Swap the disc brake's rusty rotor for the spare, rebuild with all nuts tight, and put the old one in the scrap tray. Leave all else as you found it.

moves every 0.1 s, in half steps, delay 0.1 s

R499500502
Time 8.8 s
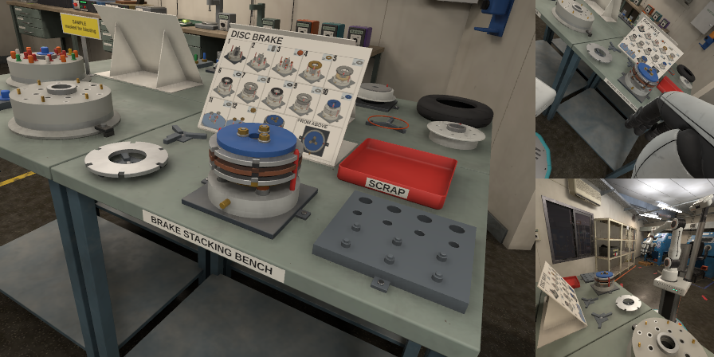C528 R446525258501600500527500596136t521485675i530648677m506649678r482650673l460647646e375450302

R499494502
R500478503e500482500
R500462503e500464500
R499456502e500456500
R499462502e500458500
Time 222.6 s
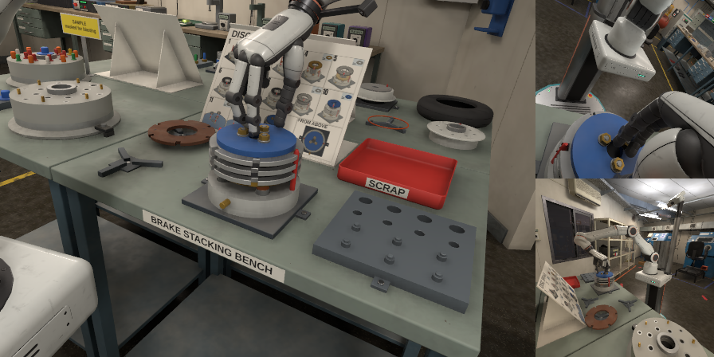C528 R507554416500600500419501442086t519509680i537627682m508606680r486557589l470556579e467472361

R481462499499486502500t502485496i497515496m500555494r500500503l500500503
R473466513500466500500m500544493l500500502
R471478533500446500500m500502500
R464484545497432500500m500489503
R463484547498428499500m500487504
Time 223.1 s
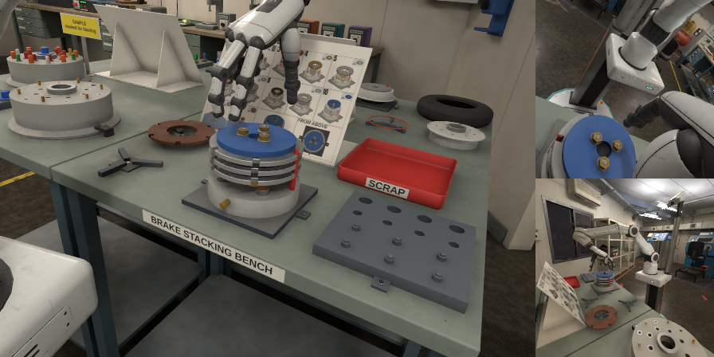C528 R502547421499600501440500420136t521484675i534648677m509659675r486557593l470556585e460472366

R465486541498436499500
R471488529498450499500
R485494516498472499500
hold
hold
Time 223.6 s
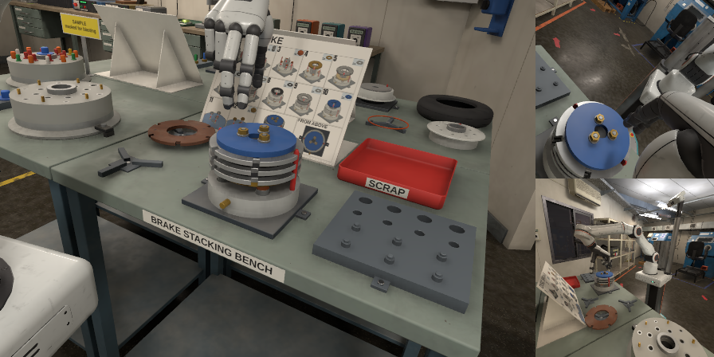C528 R495544430500600500481500402136t521484675i534648677m509650678r486557593l470556585e453472371

hold
hold
hold
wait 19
R481498519500474500500
R462498544500448500500
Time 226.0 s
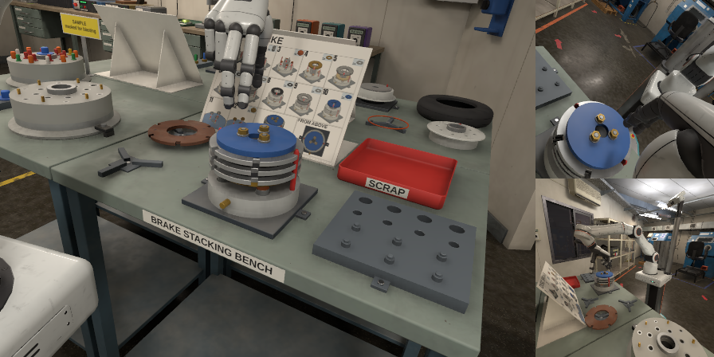C528 R494545431500600500488500401136t521484675i534648677m509650678r486557593l470556585e452472371

R443498567500426500500
R433500580500410500500
R427502588501404498500
R425508591501406498500
R425528591503420500500
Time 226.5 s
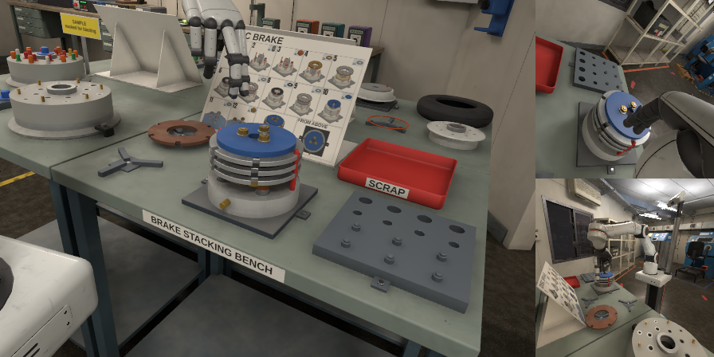C528 R477546453500600498564498423136t521484675i534648677m509650678r486557593l470556585e435471375

R428550591504440498500
R430570588506456499500
R432576582504468501500
R441574573504474501500
R450566565504478501500
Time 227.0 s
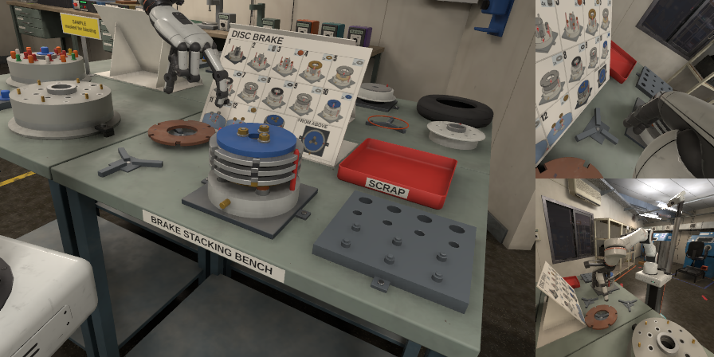C528 R458564476501600498589498455136t521484675i534648677m509650678r486557593l470556585e424485386

R460550550504482501500
R471534536504488501500
R486516519504494501500
hold
hold
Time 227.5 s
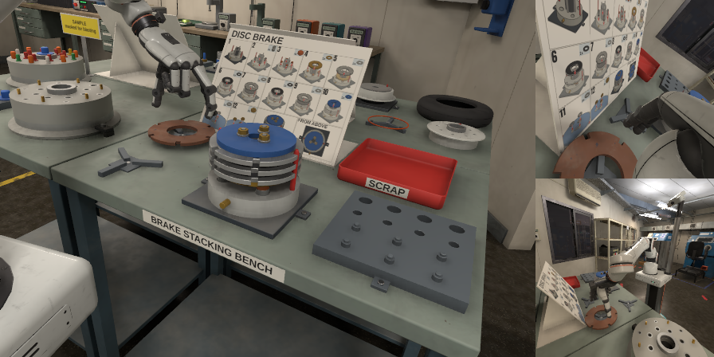C528 R451573485502600499593498464136t521484675i534648677m509650678r486557593l470556585e421494390

hold
R501500498502500501500
hold
R502498497
hold
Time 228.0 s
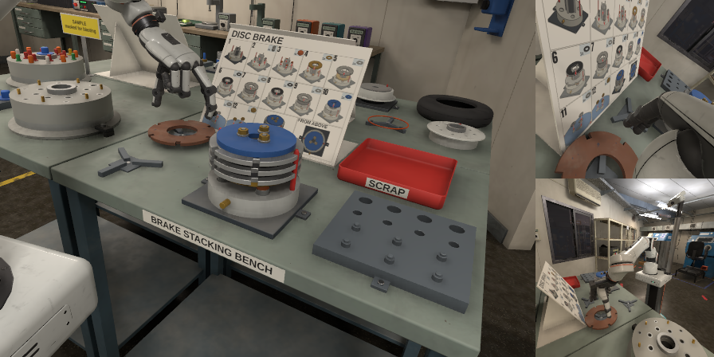C528 R451573485501600500593499464136t521484675i534648677m509650678r486557593l470556585e421494390

Rt500497499i500505498m500501499r499500501
Rt500486494i499517491m500510494r499501512l500499505
Rt498476487i497528481m499523484r496526550l499504533
Rt501470480i497529474m498530476r494582563l493546562
Rt499478481m497521481r495614535l485605541
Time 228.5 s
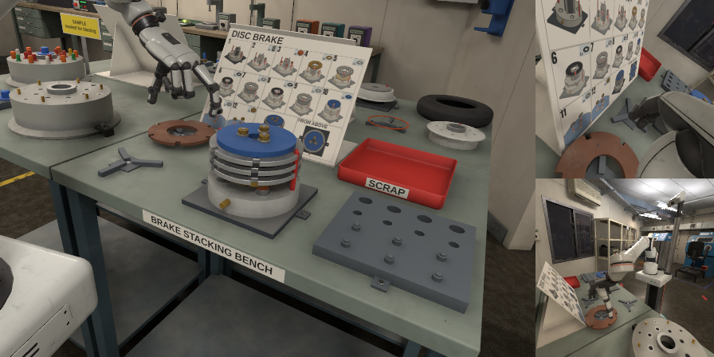C528 R451573485501600500593499464136t521459662i531675659m508672662r482584647l469562624e421493390

Rt500488487i499510488m498510489r500594501l483613497
Rt500496494m499506494l494568474
Rm500504496r502519490l501526477
R500500497t500501500i500498502m500499502r501506499l505501499
R498516499t500508505i500492508m500491509r500497506l503497504
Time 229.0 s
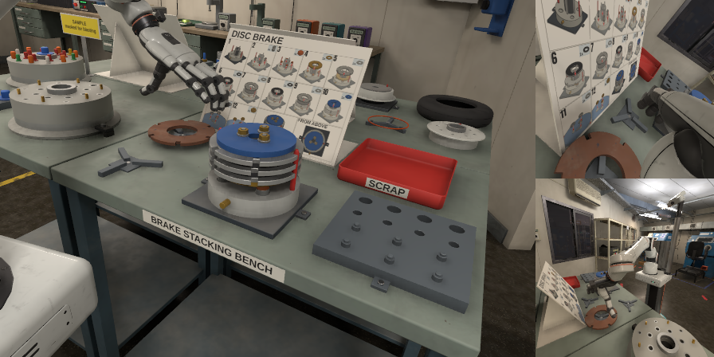C528 R451573485501600500593499464136t521448649i530684648m506684650r482683645l457675621e421493390

R497538500t500510510i500488512m500488512r500489512l503492509
R498548499t500511511i500491509m500496504r500494505l500499501
R500546497t500504503i500499500m500499500r500496504l501498502
R501542496t500499499i500499501m500499501r500499501l500501500
R502538497t500502502i500497503m500495504r500497503l501498502
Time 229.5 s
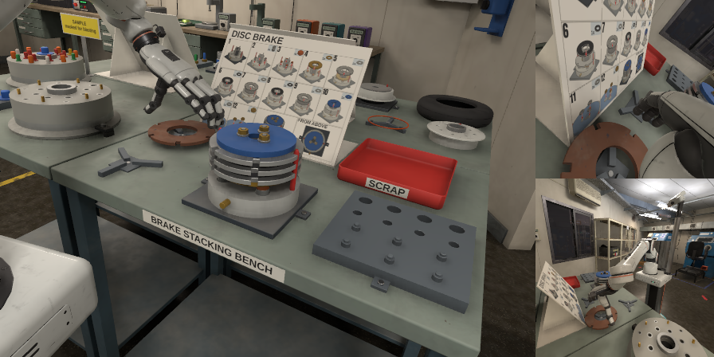C528 R451585485501600499593499464136t521458658i530675657m506675659r482674656l459669628e421498392

R501530498t500506504i500496503m500498501
R500524497t500499500i500499501m500499501
R500516497t500501501i500499500
R502510497t500506504i500496503m500497502
R502506497t500501501i500499502m500499502
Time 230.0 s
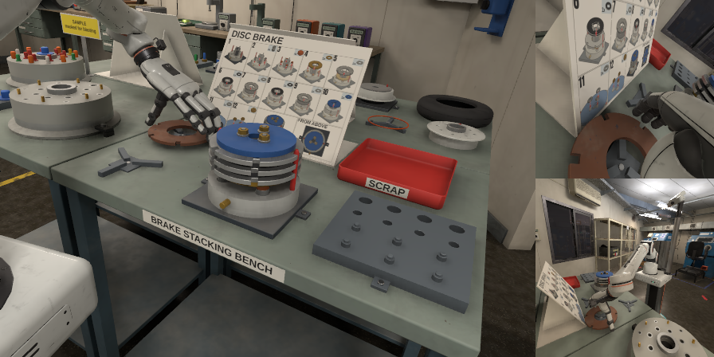C528 R451591485501600500593499464136t522463663i530670661m506672662r482672657l460666632e421501393

Rt500503502i500498501m500498501
Rt500497498i500502499m500501500
R501498498
Rm500501500
hold
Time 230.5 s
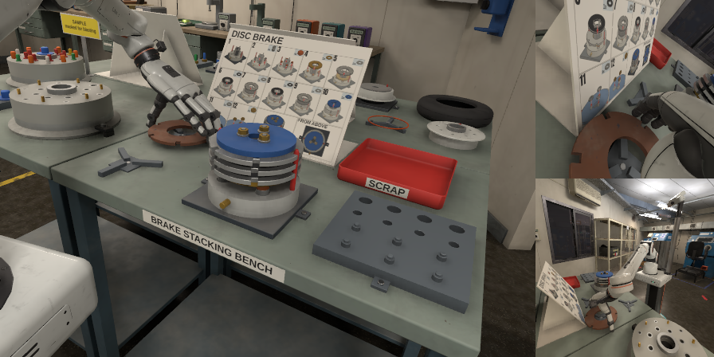C528 R451592485501600500593499464136t521462662i530671661m506672663r482672657l460666632e421501393

hold
hold
R502498497
hold
hold
R502496497
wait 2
Rt500505502i500496504m500495504r500496504l500494505
Ri500495504m500494504r500495504l500493506
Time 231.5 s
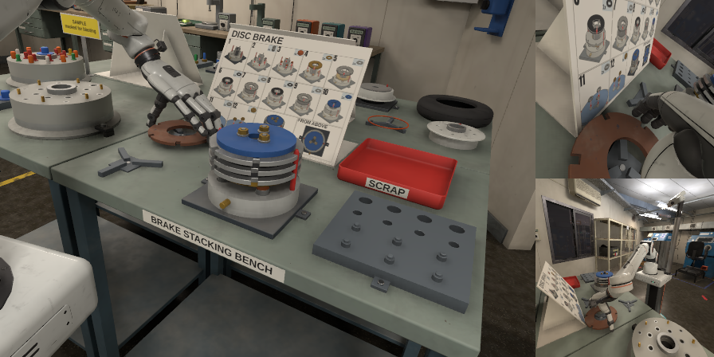C528 R451592485501600500593499464136t521462662i530671661m506672663r482672658l460665632e421501393

Rt500505502i500494504m500494504r500495504l500493506
Rt500504503i500494504m500495504r500494504l499494504
Rt500504503m500496504r500495504l499491506
Ri500501500m500496504r500495504l500496503
Rm500494504r500495503l500495503
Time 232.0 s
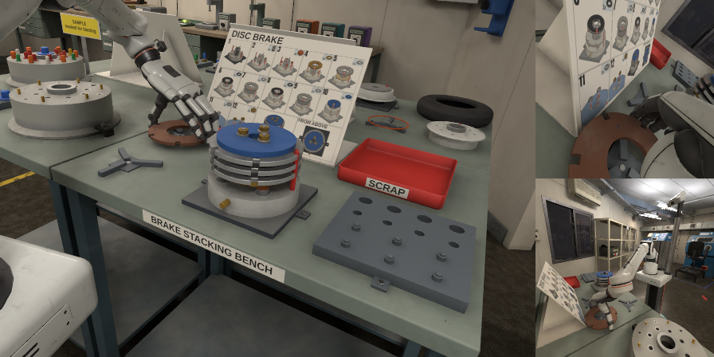C528 R451592485501600500593499464136t521470667i530664667m506663670r483663665l460650644e421501393

R500500497t500509503i500493503m500496500r500496503l500505497
Rt501525507i500484506m500492500
Rt502541509i499477508m500487501r500494502
Rt502540508i499477507m500486502r500491503
Rt502541508i499475508m500484504l500499500
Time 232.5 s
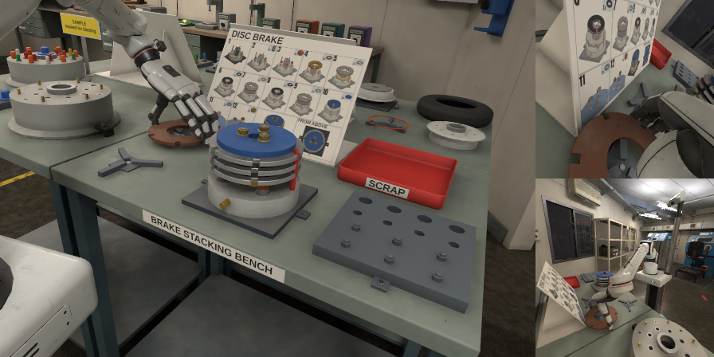C528 R451591485501600500593499464136t521475669i530663668m506661670r482659668l460654642e421500393

hold
Rt501541508
Rm500486503
R500500497
R500498497
R502494497
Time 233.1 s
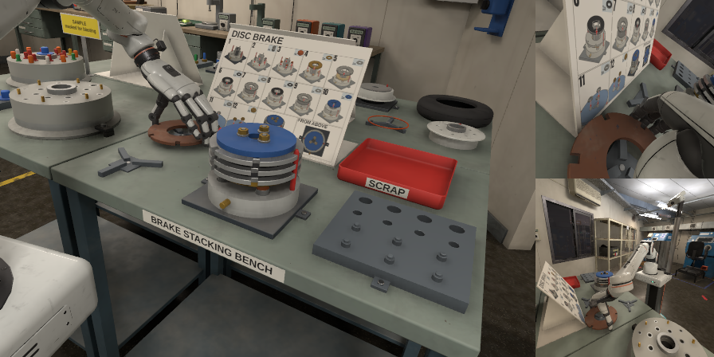C528 R451591485501600500594499465136t522475669i530662668m506661671r482658668l461648645e421500393

R502486497
R502478497
R501468498
R501458498t497540506i500474508m500485502r502492502
R502444497
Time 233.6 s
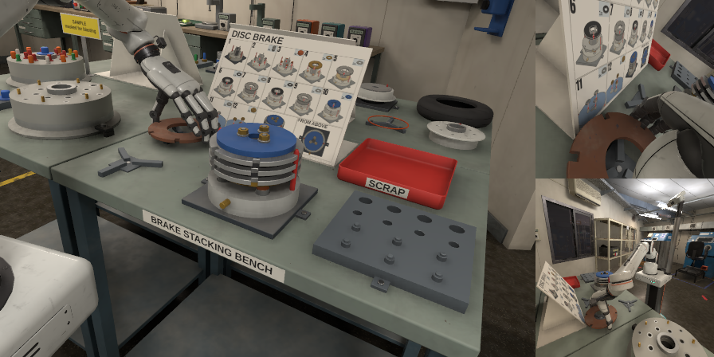C528 R451587485501600500593499464136t524476670i529663668m505661671r482658668l461648645e421498392

R508436493t495539506
R512420491
R520408483499498502500
R541396465500494500500t494538506i500472509m501483503
R565400446500490500500
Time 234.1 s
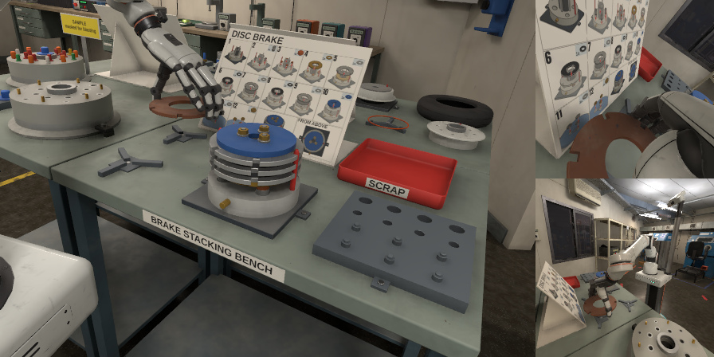C528 R456567482501600500594499466136t524476671i530664668m506661671r482659668l461648645e423484386

R583416432497488500500
R590434425497486500500
R594446423498486499500
R595454421498486499500t495538506m500484503
R598464421498486499500
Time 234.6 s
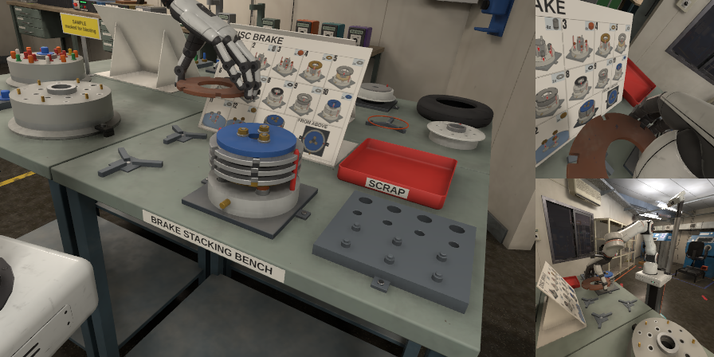C528 R480552462500600500598500480136t522476670i531663668m506661671r483659668l461648645e432461365

R601474418498486499500
R601482418498486499500
R599486419500486497500
R599490419500486497500
R598490418498486499500
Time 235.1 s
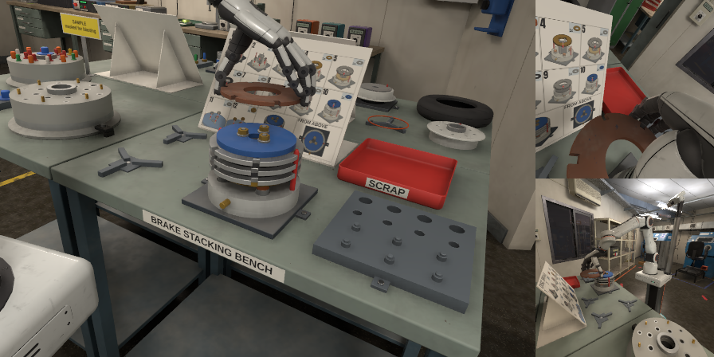C528 R508550440500600500600500495136t521476670i531663668m506661671r483659668l461648645e439450347

R599490419498486499500
R599490419500486497500t496537506r502491503
R603490422500486497500
R605494436500486497500
R614506460501486496500
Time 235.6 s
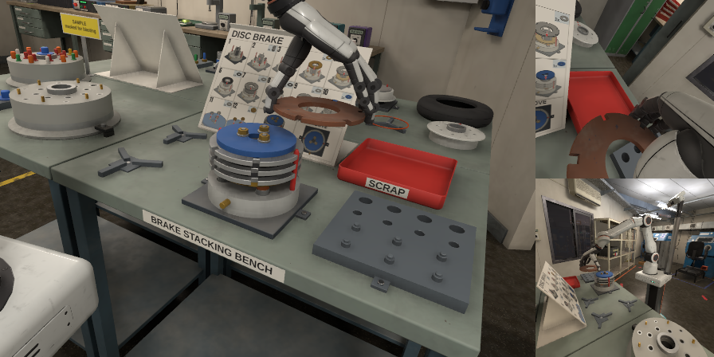C528 R536551419500600500600500510136t521476670i531663668m506661671r483659668l461648645e445447336

R615520493501488496500t497536506i498472508r501489503
R606532531500490497500
R599538558500492497500
R594540572501492496500
R590540574502494494500
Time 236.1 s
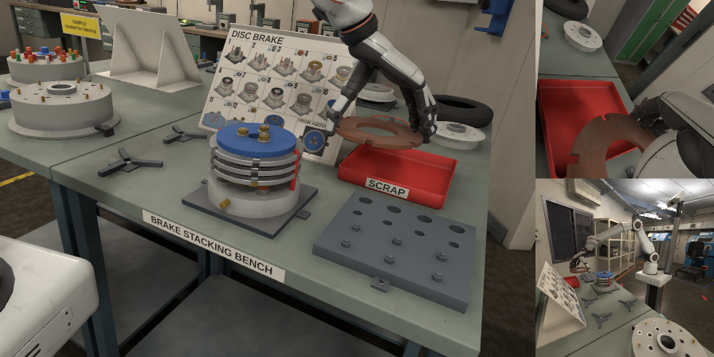C528 R565562428499600499598501520136t521476670i530663668m506661671r483659668l461648645e465461349

R585538573504494495500
R579536568504494495500
R569528561
R556520552504496495500
R539510539
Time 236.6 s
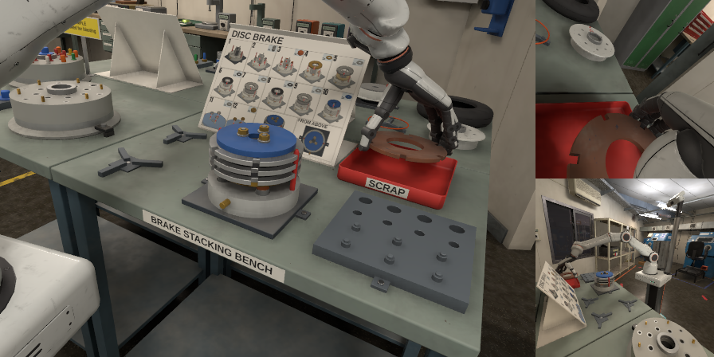C528 R586574445499600499597502525136t521476670i530663668m506661671r483658668l461648645e482488362

R524502525504498495500
R509494514
hold
Rt497535506m500484503
R497486500501500496500
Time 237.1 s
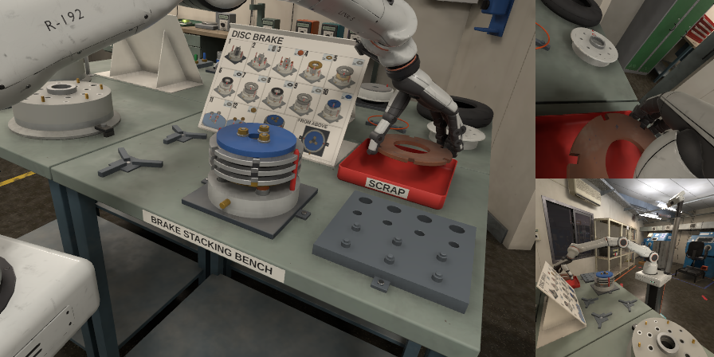C528 R589576448500600500597500526136t521476670i530663668m506661671r483658668l461648645e484494364

R497488500
hold
hold
hold
R496488499
R493488500
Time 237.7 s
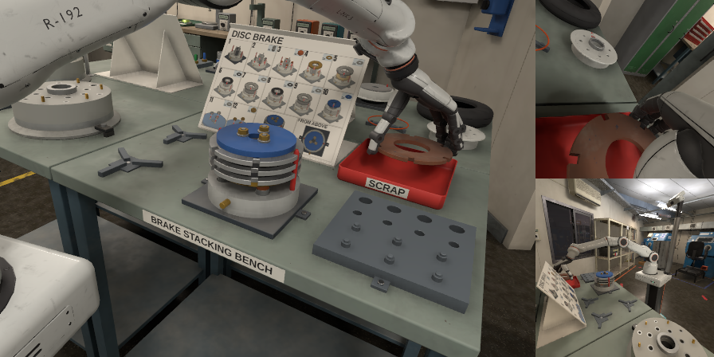C528 R590576448501600500597499526136t521476670i530663668m506661672r482658668l461648645e484494364

hold
R496488499
Rt497534506r502489503
hold
R494496498
R489510502
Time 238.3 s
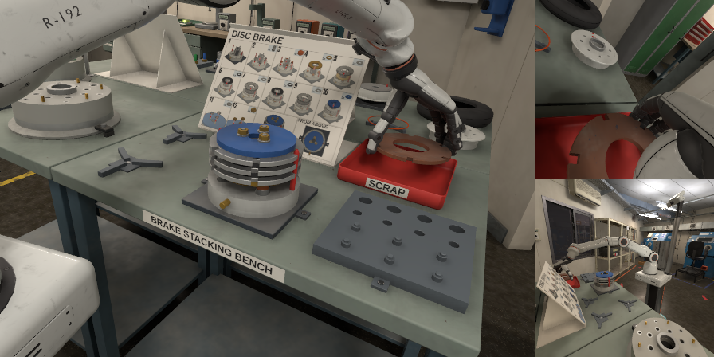C528 R589576448501600500597499526136t521475670i530663669m506661672r483658668l461648645e483493364

R484524505
R481530506
R486528502500498500500
R493524500
R497518498
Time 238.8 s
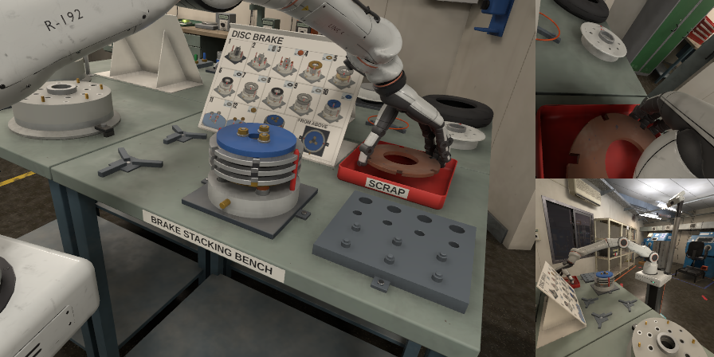C528 R586586450501600500596499527136t522475670i530662669m506660672r483658668l461648645e483496366

R497512498t496533506i499472508
R497504498
R497500498
R497496498
R497496498
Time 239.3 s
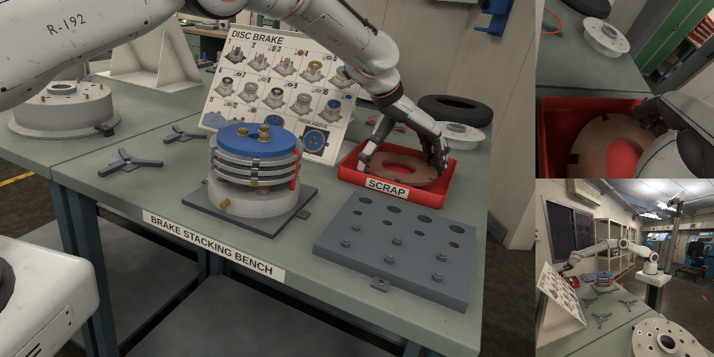C528 R586590450502600501596498527136t521475670i530662669m506660672r483658668l461648645e483497366

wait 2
Rt496527505i499476507m500487502r502491503
Rt496520504i499480506m500489502r502492503
Rt497514503i499483506m500491502r502493502
Rt498508501i499487504m500493501r502493502
Rt499504500i499492503m500496501r501495502
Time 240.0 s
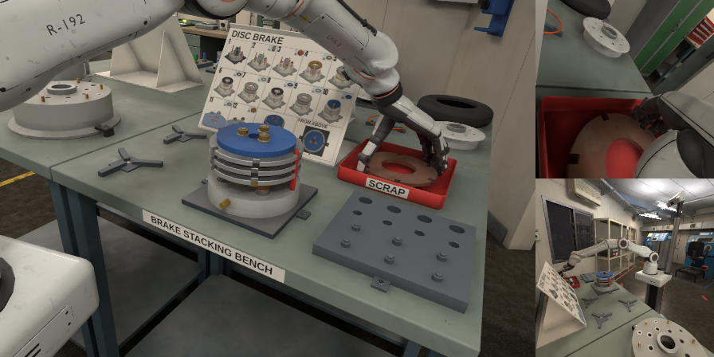C528 R586590450502600501596498527136t522474670i530662669m506660672r483658669l461648645e483497366

Rt499502500i499494503r501496501
Rt498501500i499495502m500498501r500497501
R497502498t497502500i500497501m500499500r500498500l499503499
R497502498t500501500i500501499m500499500r500501500l500501500
R497502498t501500500i501503498m500501499r500503499
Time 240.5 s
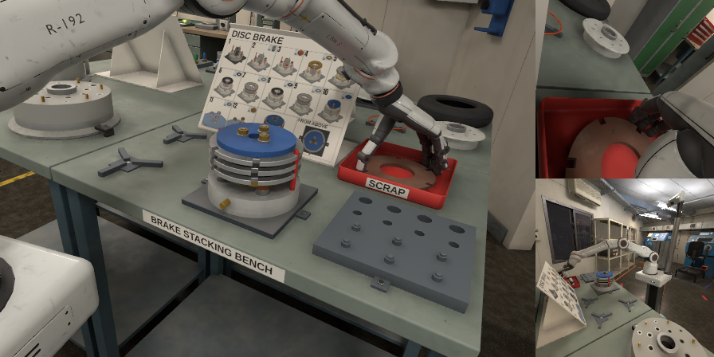C528 R586590450502600501596498527136t521472668i530660670m506660671r483656669l461650644e483497366

R497500498t499499500i500504498m500502499r500503499l501500500
R497496498t502497499i500504498m500503498r500503498l500502499
R498488496t500497498i500504497m500503497r500503498l500503498
R498478496t499493496i500506495m500507494r500509493l500509494
R498468499t499494496i500504496r500508493l501508494
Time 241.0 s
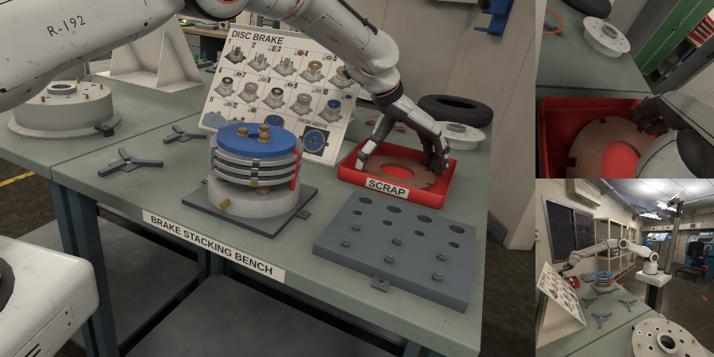C528 R586588450501600500596499527136t522469667i530666666m506664668r483661667l461651643e483496366

R497460500t496496497i500502498r500508493l499514489
R497452498t500499498
R497440498
R495420496t502500500
R482410487
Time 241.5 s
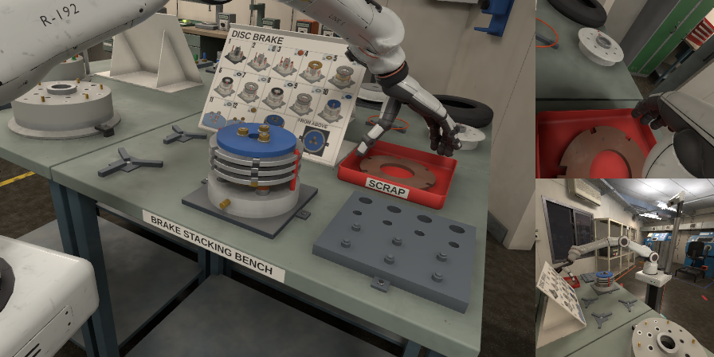C528 R586576450501600501596499527136t519464663i530669663m506669664r483670659l460666632e481491364

R463406473
R441418459
R426432448
R423448446
R431458452
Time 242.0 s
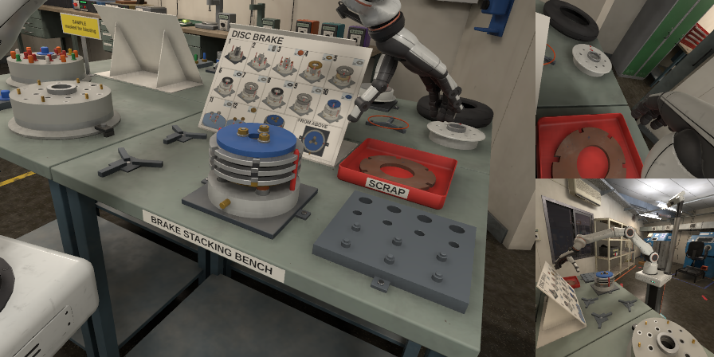C528 R573554440502600501596497527136t521464663i530669663m506669664r483670659l460666632e468466353

R444468461
R460478473
R475488484
R489494492
hold
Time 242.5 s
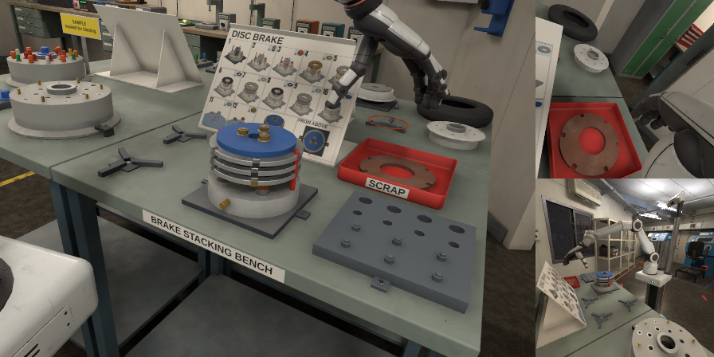C528 R562548433502600501596498527136t521464663i530669663m506669664r483670659l460666632e461457346

hold
R497498498
hold
hold
hold
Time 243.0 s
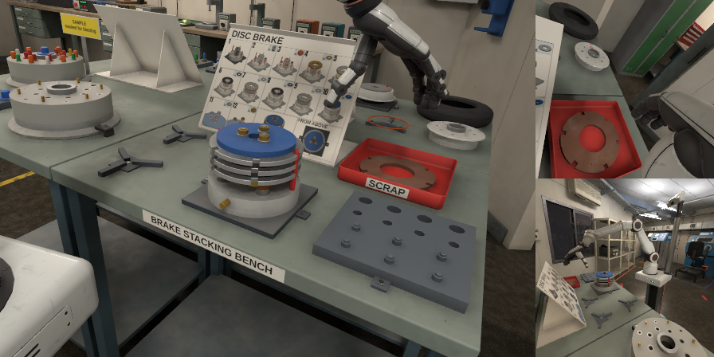C528 R561548432501600500596499527136t521464663i530669663m506669664r483670659l460666632e461457347

hold
hold
hold
hold
hold
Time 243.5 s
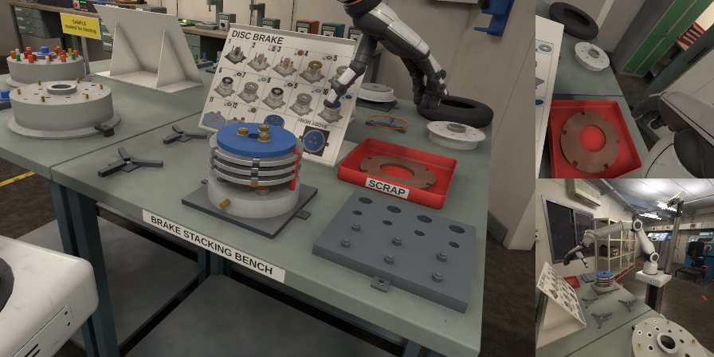C528 R561548432501600500596499527136t521464663i530669663m506669664r483670659l460666632e461458347

done
